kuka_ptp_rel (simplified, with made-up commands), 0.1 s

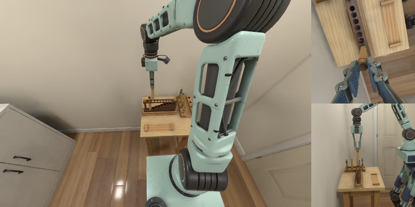R joints 5 22 25 96 -11 64 -65, 504 122 325, 1 0 -100, -100 3 -1, 18. Torso joints 411. Base. Camera -5 130 761, 62 -4 -78, -6 -100 0

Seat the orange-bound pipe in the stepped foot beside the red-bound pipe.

PTP_REL {A1 -0.06, A2 0.46, A3 -0.13, A4 0.43, A5 -0.23, A6 -0.83, A7 0.11}
GRIP(9.7)
